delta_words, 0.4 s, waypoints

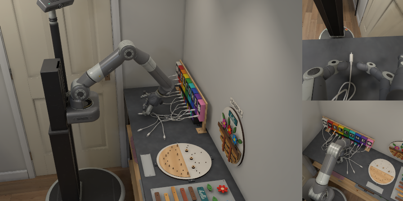R -62 1263 2017, -60 79 9, 1 -11 99, 21, tips 0 -24 158, 30 125 157, 0 21 160, -30 125 157. Base. Camera 2144, 0 50 86, 100 1 0

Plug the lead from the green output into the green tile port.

R left 9 down 24 tipaway 0 open 1t500500500m500501500r500500499 B500500500
